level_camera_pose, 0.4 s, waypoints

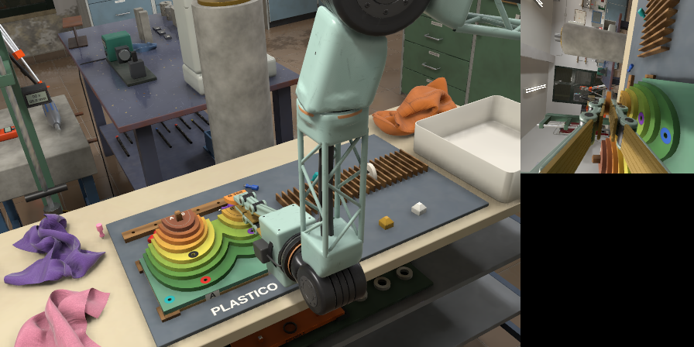R -89 635 924, -45 12 88, 6 99 -11, 9. Camera 751, -5 52 85, 100 9 0
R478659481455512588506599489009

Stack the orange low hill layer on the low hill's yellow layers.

R478661481455512588506599489000
